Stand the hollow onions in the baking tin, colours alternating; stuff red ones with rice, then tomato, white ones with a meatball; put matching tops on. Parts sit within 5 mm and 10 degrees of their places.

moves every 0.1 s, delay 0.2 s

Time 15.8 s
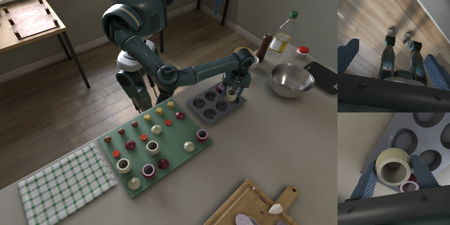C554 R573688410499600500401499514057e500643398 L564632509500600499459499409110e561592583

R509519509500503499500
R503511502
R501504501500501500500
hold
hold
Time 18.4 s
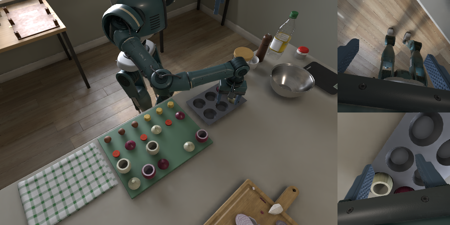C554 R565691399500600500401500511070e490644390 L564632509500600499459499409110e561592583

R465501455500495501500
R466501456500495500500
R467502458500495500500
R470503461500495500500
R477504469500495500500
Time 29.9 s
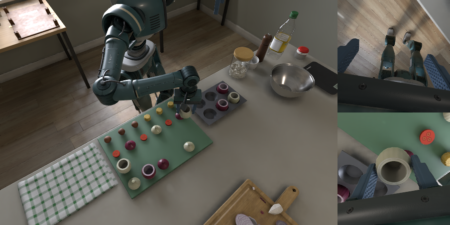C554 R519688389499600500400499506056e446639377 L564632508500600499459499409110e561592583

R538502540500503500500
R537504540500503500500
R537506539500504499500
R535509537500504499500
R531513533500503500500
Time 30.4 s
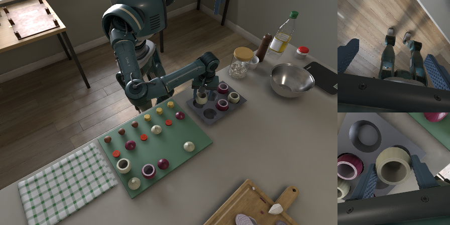C554 R540690410499600500401499512056e472647382 L564632508500600499459499409110e561592583

R521516522500503500500
R512516512500503499500
R504511505
R501504502
hold
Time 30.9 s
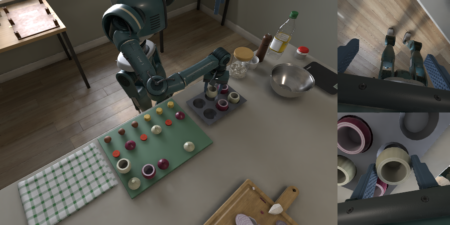C554 R554696423499600500402499519056e487651391 L564632509500600499459499409110e561592583

R500499499500501500500
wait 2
R500500500
hold
R500505500
R501513500
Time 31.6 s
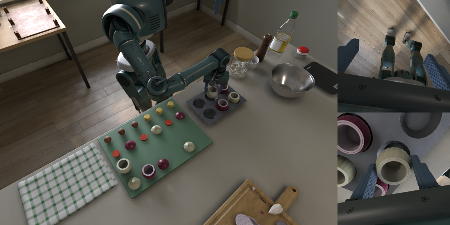C554 R554697424500600500402500520056e487652391 L564632509500600499459499409110e561592583

R501518501
R500516501
R500510500
hold
R500502500500500500509
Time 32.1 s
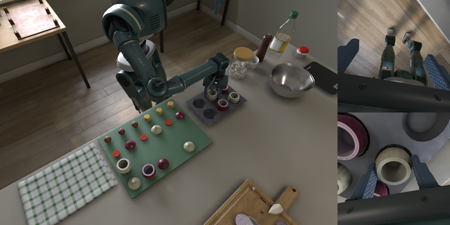C554 R554704424500600500402500520056e487654392 L564632508500600499459499409110e561592583

hold
hold
hold
hold
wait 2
R500487500
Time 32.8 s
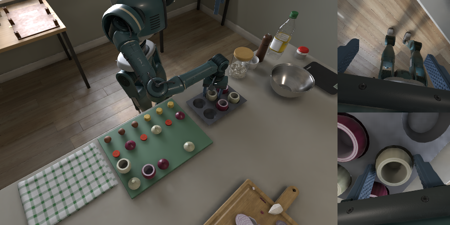C554 R554705424500600500402500520065e487655392 L564632509500600499459499409110e561592583

R498475498
R486470486500499500500
R473475474500498500505
R465483466500497500500
R461490463500497501500
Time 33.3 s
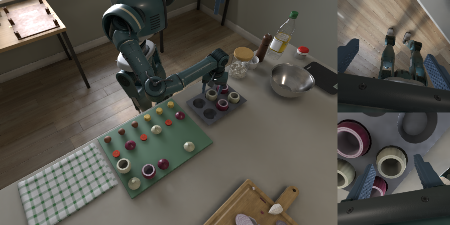C554 R551695421500600500402500519065e485651390 L564632509500600499459499409110e561592583

R460496463500497501500
R461498462500497501500
R461499462500497500500
R461499462501497500500
R461500463
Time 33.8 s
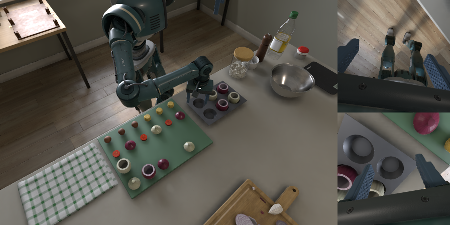C554 R530691402500600500401500513070e462645379 L564632509500600499459499409110e561592583

R461500463500498500500
R461500463500497501500
R461500462500497501500
R461500462500497500500
R461500462
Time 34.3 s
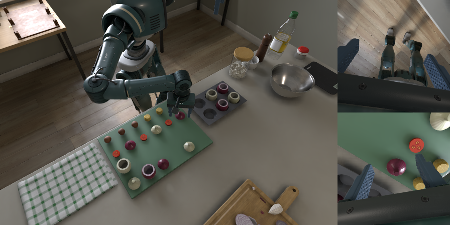C554 R509691382499600500400499508070e436636377 L564632509500600499459499409110e561592583

R461500462500498500500
R462500462500497500500
R461500462500497500500
R461500462500497500500
R461501462
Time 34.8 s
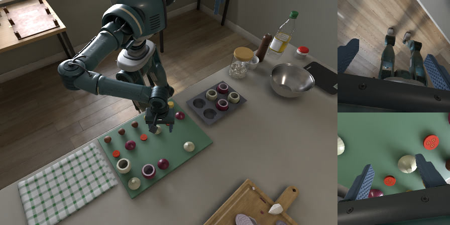C554 R487690363500600500400500503070e417623382 L564632509500600499459499409110e561592583

R462501462500498500500
R462501462500497500500e489493507
R462501462500497500500e492497505
R464501464500497500500e495499503
R467503467500497500500
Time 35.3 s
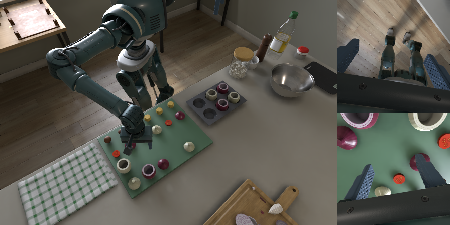C554 R466691343499600500400499498070e409616387 L564632509500600499459499409110e561592583

R475504475499497500500
R483505483499497500500
R492503491
R498501497
hold
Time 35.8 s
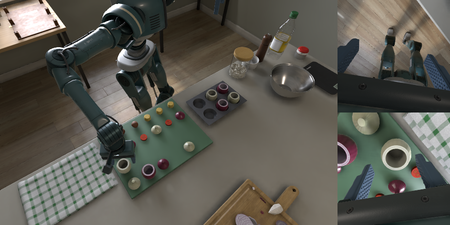C554 R452692330500600500400500493070e408616388 L564632509500600499459499409110e561592583

hold
R499504500
R499509499
R499515499
R499518500
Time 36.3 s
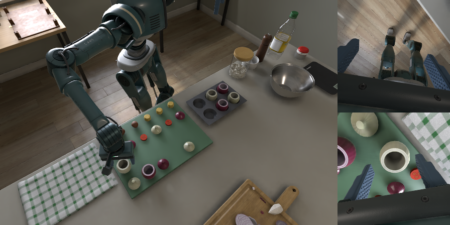C554 R451693330499600500400499493070e408616388 L564632509500600499459499409110e561592583

R500516500
R500512500
R500507500
hold
hold
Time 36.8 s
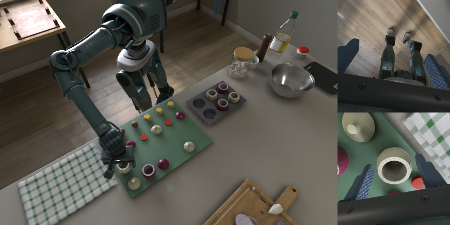C554 R451701330499600500400499493070e410618387 L564632508500600499459499409110e561592583

R500499500500500500484
hold
hold
hold
hold
hold
